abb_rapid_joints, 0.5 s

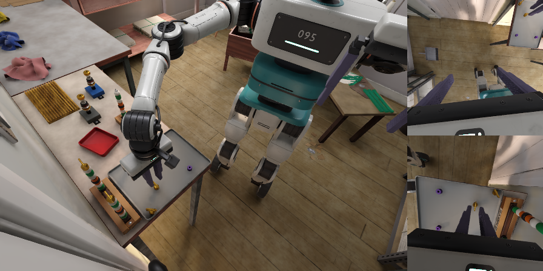R joints 84 23 -91 50 -92 84 -49, 615 -221 74, 0 0 -100, 97 -22 0, 22. L joints 131 37 -94 99 126 -105 65, 380 160 393, 0 0 -100, 0 -100 0, 128. Torso joints 391. Base. Camera 802 9 667, -56 -25 -79, -49 87 8
T_ROB_R: MoveAbsJ [84.0,22.5,-90.8,50.0,-92.3,84.4,-49.4], vmax, fine, tool0;
T_ROB_R: g_MoveTo 22.4;
T_ROB_L: MoveAbsJ [131.2,37.3,-94.3,99.2,126.1,-104.7,65.5], vmax, fine, tool0;
T_ROB_L: g_MoveTo 128.0;
Set_torso [390.8];
Set_base [0.0,0.0,0.0];

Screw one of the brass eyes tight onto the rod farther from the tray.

T_ROB_R: MoveAbsJ [82.3,22.5,-90.9,49.5,-92.7,82.3,-49.6], vmax, fine, tool0;
T_ROB_L: MoveAbsJ [131.1,37.3,-94.3,99.1,126.2,-104.7,65.4], vmax, fine, tool0;
